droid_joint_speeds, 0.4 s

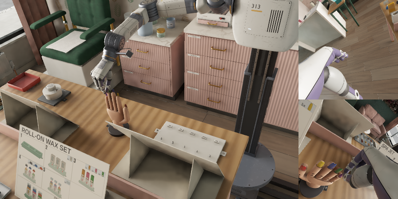R joints 38 77 -42 86 69 -45 18, 581 -550 227, 10 0 -100, 98 -15 10, 0, tips 15 39 124, 17 52 125, 6 45 63, -10 42 56, -22 42 51. L joints 119 63 -93 132 -103 96 -95, 450 250 430, 0 0 -100, -94 -34 0, 96, tips 15 12 123, 21 -106 124, 4 -106 125, -13 -107 122, -28 -104 102. Torso joints 852. Base. Camera 1269 137 913, -65 -43 -62, -50 86 -8

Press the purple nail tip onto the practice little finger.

[-0.03, -0.02, -0.01, -0.02, -0.02, 0.04, 0.00, 1.00, 0.003, 0.000, 0.001, 0.000, 0.000, 0.000, 0.000, 0.000, 0.000, 0.000, 0.000, 0.000, 0.000, 0.000, 0.000, 0.00, 0.00, 0.00, 0.00, 0.00, 0.00, 0.00, 0.00, 0.000, 0.000, 0.000, 0.000, 0.000, 0.000, 0.000, 0.000, 0.000, 0.000, 0.000, 0.000, 0.000, 0.000, 0.000, 0.000, 0.000, 0.000, 0.000]
